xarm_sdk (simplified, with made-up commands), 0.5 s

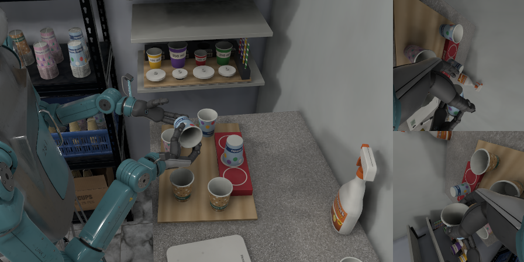R 497 -18 1128, 60 75 29, 57 -15 -81, 56, tips 16 11 124, 21 82 125, 4 83 125. L 489 97 1134, 60 -67 43, -58 0 82, 88, tips 15 5 124, 21 -98 125, 4 -98 126. Base. Camera 263 -729 1812, 25 70 -67, 94 -33 1
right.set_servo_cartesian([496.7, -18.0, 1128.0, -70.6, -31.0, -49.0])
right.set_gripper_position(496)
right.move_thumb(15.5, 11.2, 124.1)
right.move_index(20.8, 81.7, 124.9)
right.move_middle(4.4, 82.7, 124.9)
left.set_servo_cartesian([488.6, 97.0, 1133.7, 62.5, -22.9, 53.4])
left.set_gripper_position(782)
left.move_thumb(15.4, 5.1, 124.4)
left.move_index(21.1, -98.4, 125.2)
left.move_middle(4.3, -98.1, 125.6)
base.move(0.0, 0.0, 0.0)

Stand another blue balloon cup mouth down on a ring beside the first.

right.set_servo_cartesian([488.3, -22.0, 1135.2, -63.3, -23.5, -51.9])
right.set_gripper_position(479)
right.move_thumb(15.5, 12.1, 124.0)
right.move_index(20.8, 80.7, 124.9)
right.move_middle(4.4, 82.7, 125.9)
left.set_servo_cartesian([488.1, 80.2, 1134.1, 62.5, -22.9, 53.4])
left.move_thumb(15.5, 4.9, 124.4)
left.move_index(21.0, -98.6, 125.1)
left.move_middle(4.3, -98.3, 125.6)
